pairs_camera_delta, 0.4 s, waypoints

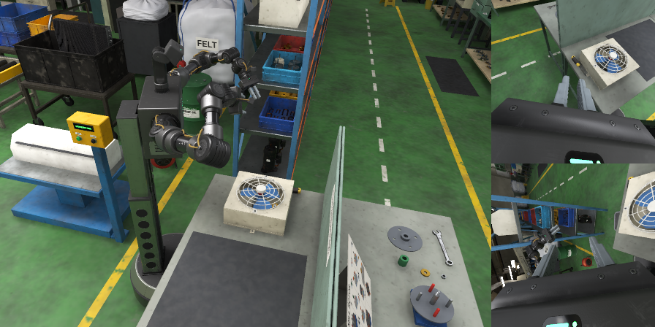R -13 -261 1589, 34 1 94, 7 100 -4, 60. L 65 -384 2059, 49 87 -7, -79 41 -45, 17. Base. Camera 1363, 4 -80 -60

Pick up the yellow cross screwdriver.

R: position x=+30 y=+50 z=+26 rotation rx=+12.4 ry=-6.5 rz=+37.3 | L: position x=+37 y=+102 z=-4 rotation rx=-3.8 ry=-10.5 rz=+3.3 grip=-1
